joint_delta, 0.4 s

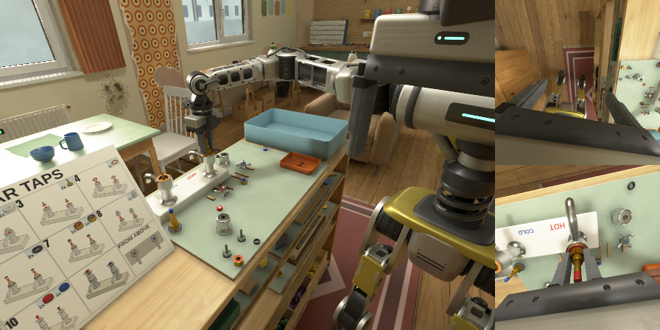R joints 65 101 -72 84 -85 84 55, 287 -618 146, 0 0 -100, -95 -32 0, 23. L joints 132 10 -101 78 -50 96 -114, 404 -1 390, 0 0 -100, 0 -100 0, 110. Torso joints 467. Base. Camera 649 60 513, -53 -68 -50, -78 63 -4

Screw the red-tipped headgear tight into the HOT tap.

R516499487499498502993477 L499500500501500499500500 B500500500
